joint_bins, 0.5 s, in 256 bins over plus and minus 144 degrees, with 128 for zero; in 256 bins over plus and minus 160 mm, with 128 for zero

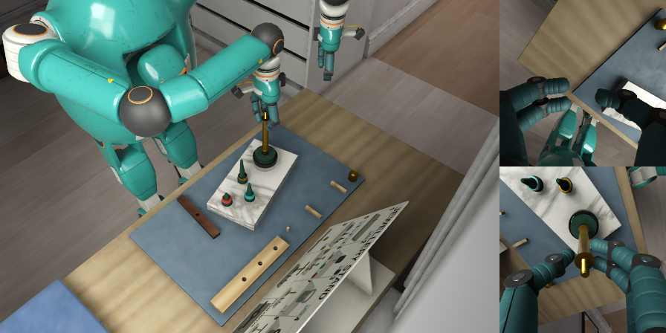R joints 102 17 -71 86 90 -92 -67, 393 110 203, 0 0 -100, -92 39 0, 18, tips 0 -18 145, 12 17 147, -12 17 146. L joints 86 92 -71 117 -80 83 -5, 401 340 223, 1 0 -100, 65 -76 0, 26, tips 0 22 129, 12 -21 130, -12 -21 131. Torso joints 469. Base. Camera 915 -479 980, -45 45 -77, 73 69 -2

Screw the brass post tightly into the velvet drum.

128 128 128 128 128 128 130 10 128 132 128 128 121 128 128 122 128 128 128 128 128 128 128 128 51 128 128 128 128 128 128 128 128 128 128 128 128 128
